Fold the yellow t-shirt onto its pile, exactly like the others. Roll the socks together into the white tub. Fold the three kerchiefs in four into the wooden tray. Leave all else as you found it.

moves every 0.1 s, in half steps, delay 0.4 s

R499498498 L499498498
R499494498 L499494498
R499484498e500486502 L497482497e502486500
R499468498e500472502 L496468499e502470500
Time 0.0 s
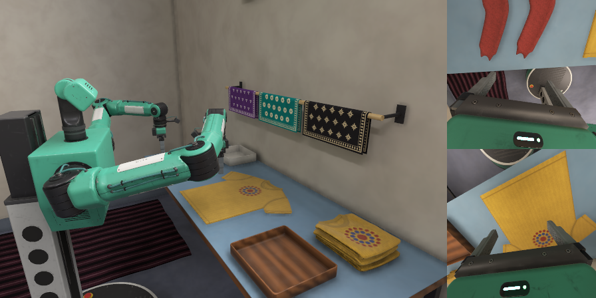C518 R495619546500600499478501598110e483576455 L418625632501600501522500403110e332572666

R499454498e500460502 L496454499e502460500
R497448497e499458504 L499448498e504460501
R499454498e500460502 L499454498e504464501
R499460498e501464502 L499460498e503466503
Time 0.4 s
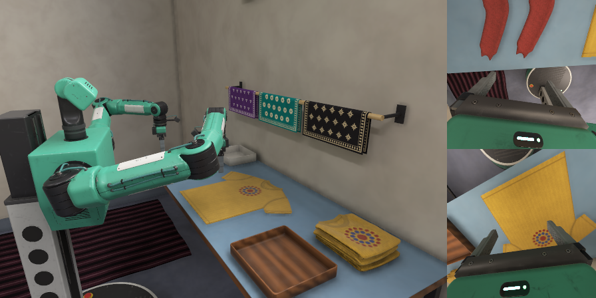C518 R495617546500600499478501598110e483575455 L418622632500600500522500403110e332571666

R499458498e501462502 L499458498e503462503
R499454498e501458502 L499454498e504458501
R499456498e500458502 L496458499e502458500
R499458498e500460502 L496458499e502460500
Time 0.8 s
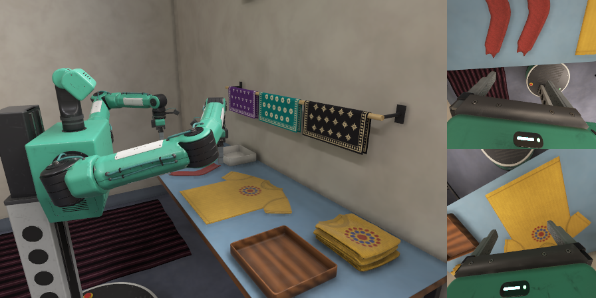C518 R495608546500600499478501598110e483566455 L418614632501600501522500403110e331563666

R499460498e501462502 L499458498e504462501
R499460498e501464502 L499460498e503462503
R499462498e501462502 L499462498e503462503
R497468497e502464500 L497468497e503464503
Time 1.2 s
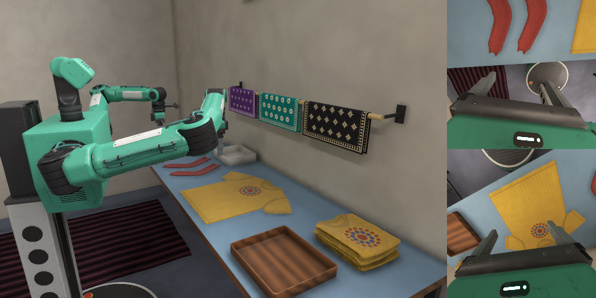C518 R495599546500600499478501598110e483557455 L418605632500600500522500403110e331554666

R497482497 L497482497e503480503
hold
hold
hold
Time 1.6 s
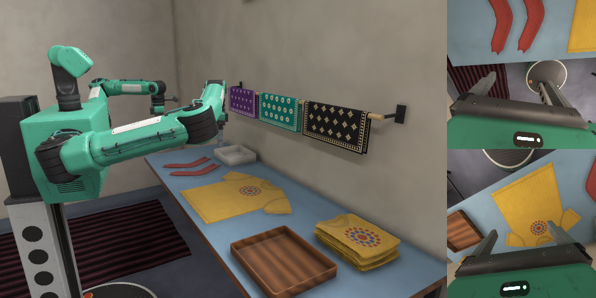C518 R495590546500600499478501598110e483549455 L418596632501600501522500403110e332545666

hold
hold
B505504500
B515513500
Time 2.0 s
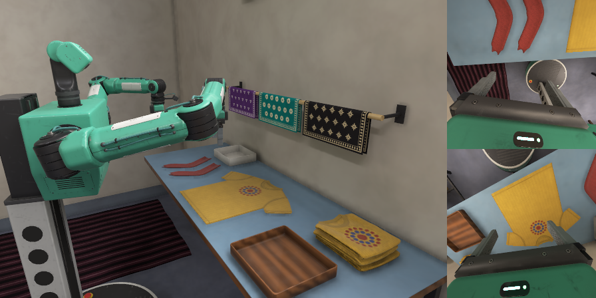C518 R495589546500600499478501598110e483546455 L418595632500600500522500403110e332542666

B527524500
B535532500
B537534500
B533530500
B524521500
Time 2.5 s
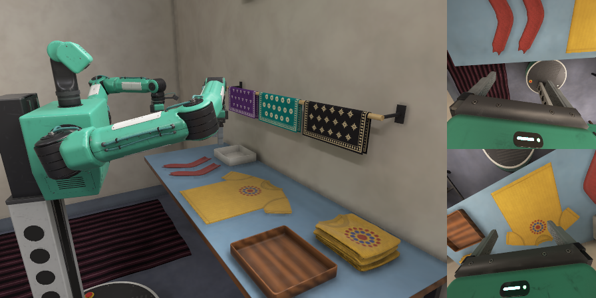C518 R496588547501600500478501598110e485546458 L419594633501600501522501403110e334542669

hold
hold
hold
hold
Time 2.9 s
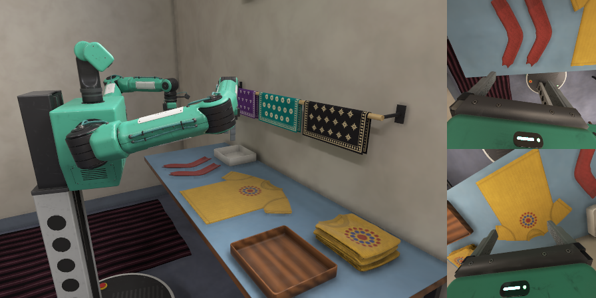C518 R509590566500600498478502598110e496546474 L432596652500600500522500403110e345543685

hold
hold
hold
hold
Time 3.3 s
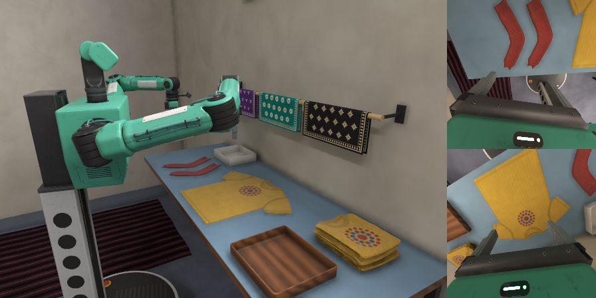C518 R509589566501600499478501598110e498546476 L433594652501600501522501402110e347542688

hold
hold
hold
R475522500500496500492
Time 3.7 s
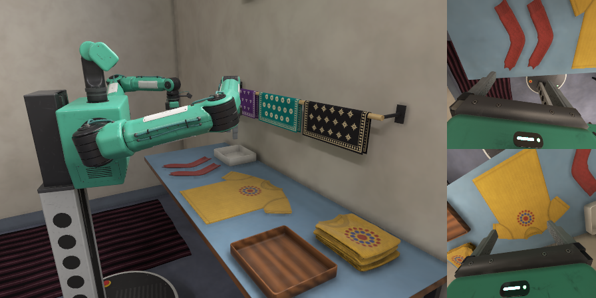C518 R510589568500600499478501598110e499546477 L434595654500600500522500403110e347542688

R450544502500494500484
R437556503500492500500
R437554503502492500491
R437554503502492500500
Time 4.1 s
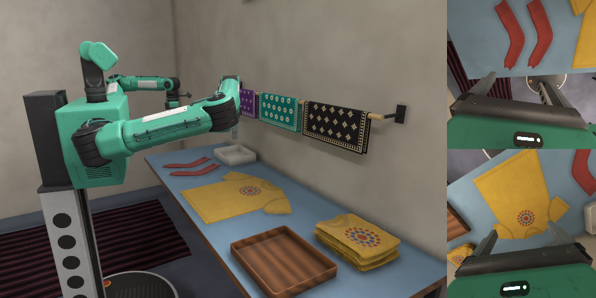C518 R510589567500600499478501598110e498546476 L433595653500600501522500403110e347542688

R439554503500494500492
R437554503500494500500
R439554503500492500492
R439554505501492502500
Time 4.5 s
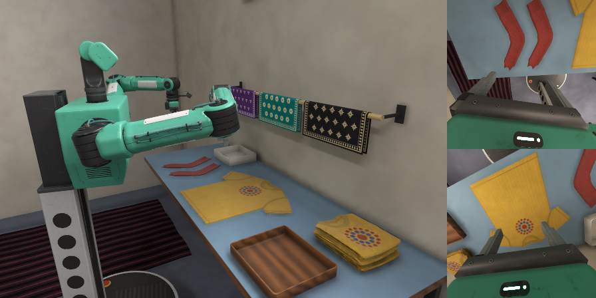C518 R500598568500600499474501597086e500551476 L433595653500600500522500403110e347542688

R439554505500492502492
R437554503500492500500
R437554503500492500491
R439554503502492500500
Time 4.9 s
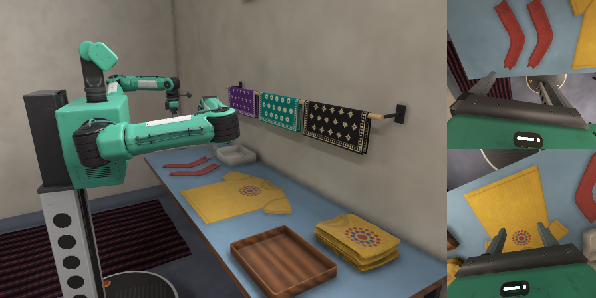C518 R486612569501600499468501595069e500556478 L433595653500600500522500403110e347542688

R439554503502492500492
R439556503500492500500
R439556503500492500492
R439554503500492500500e493530535
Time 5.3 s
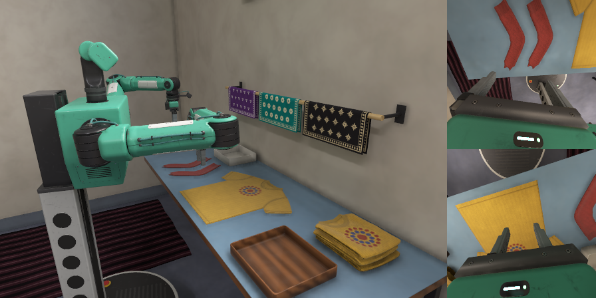C518 R473624571500600499463501593052e500563483 L433595653500600500522500403110e347542688

R444548502502494500500e494524530
R463532501
hold
hold
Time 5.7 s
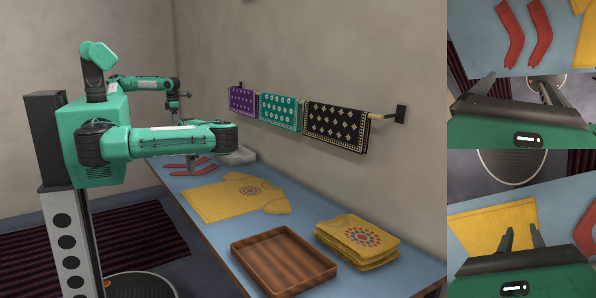C518 R463634572500600500458501591037e500570489 L433595653500600501522500403110e347542688

hold
hold
hold
hold
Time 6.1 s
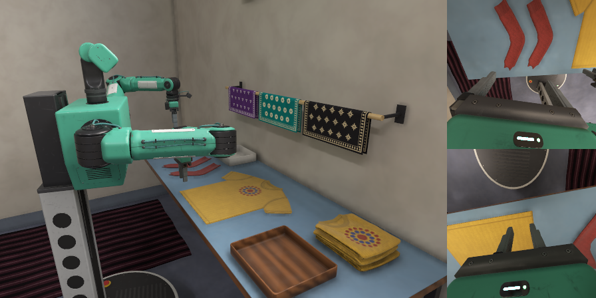C518 R453643573500600500455500589036e499573493 L433595653501600500522500403110e347543688

R499496498
hold
hold
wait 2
L502502500498498500500
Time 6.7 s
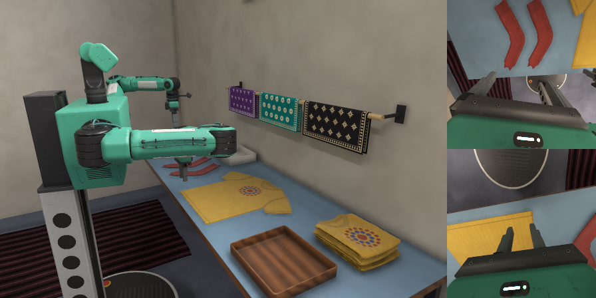C518 R453643573500600500455500589036e499573493 L433595653500600500522500403110e347543688

L507506504495494497500
L515514508493492496500e505532512
L522522510489488495500e514552516
L532530512485486496500e518566519
R499500498 L540538512483484496500e525570517
L547546508483484496500e535580517
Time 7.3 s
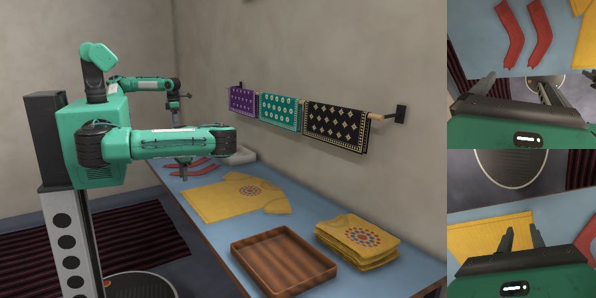C518 R453642573500600500455500589036e499573493 L434596654501600499524498403110e347544688

L557556502482482497500
L567562495482484497500e561592513
L576568486484486500500e574586509
L585570474485488502500e588578504
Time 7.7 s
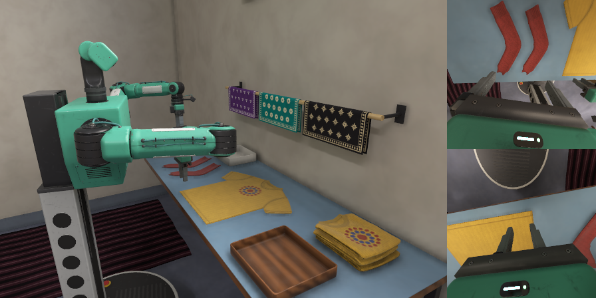C518 R453643573500600500455500589036e499573493 L441602657505599488533487406110e350556691

L592570462489492503500e604572498
L597570451492494506500e612562491
L598566440496496507500e622548484
L597558436502500507500e623532478
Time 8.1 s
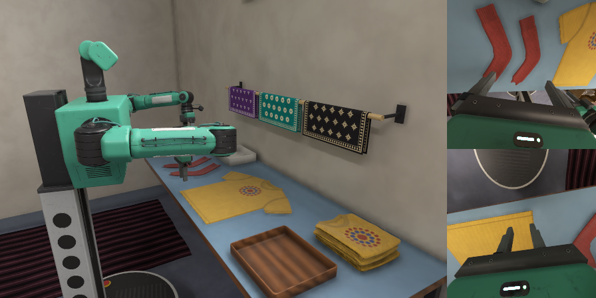C518 R453642573500600500455500589036e499572493 L455615656508597475543475414110e361574694

L593550435509502506500e625520470
L589542436513502505500e622504465
L581536440516502502500e615492461
L575526449520504501500e605480461
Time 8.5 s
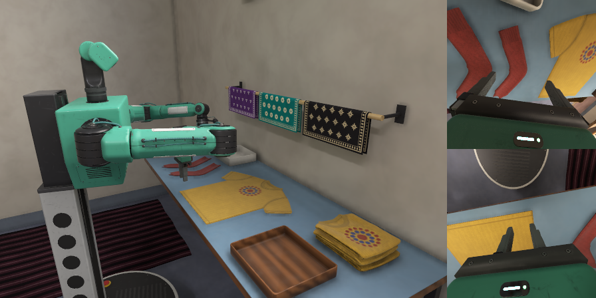C518 R453642573500600500455500589036e499573493 L473628649505595469548471417110e385587692

L567518457521504499500e597470459
L560510466521504499500e583472459
L550504474519502499500e570472462
L540500481517502498500e556474467
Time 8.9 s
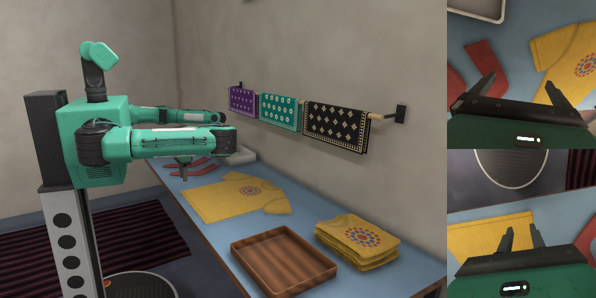C518 R453643573500600500455500589036e499573493 L495640634499597477548480415110e410588686

L530498487515502498500e544478472
L521496491511502497500e530484481
L512496495507500498500e518492488
Le508500494
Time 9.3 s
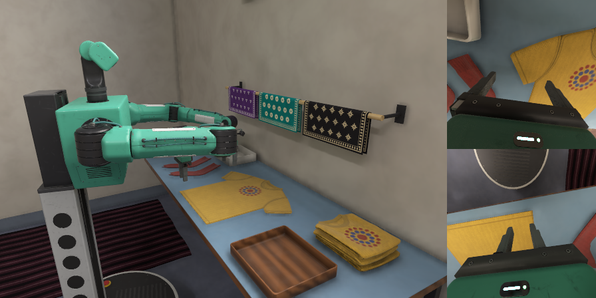C518 R453642573500600500455500589036e499572494 L508643626498600491546493412110e428582677

hold
hold
L499498498
hold
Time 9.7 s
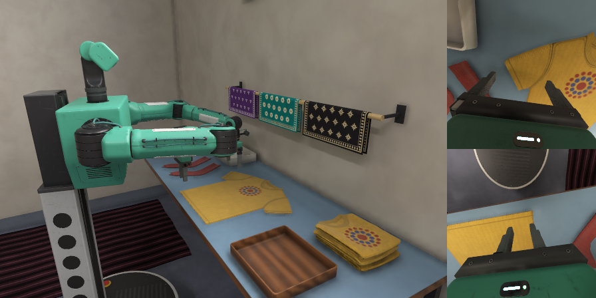C518 R453643573500600500455500589036e499573494 L513643625500600500545500411110e434578674

hold
L497496495
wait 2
R499502498 L499500498500500500485
R496518499 L500516500
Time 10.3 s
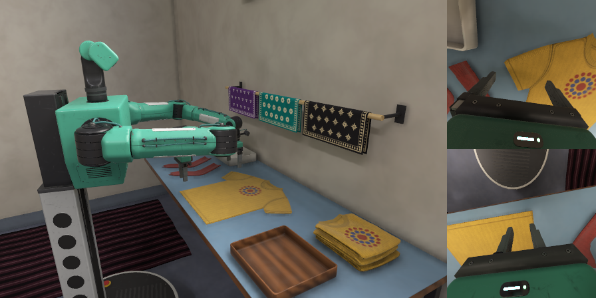C518 R453642573500600500455500589036e499572494 L514643625500600500546500411110e434578674

R496534499500498500503 L500532502500500500476
R496540499 L501540502
R496538499500500500500 L502538500500500498485
R496534499 L500534500
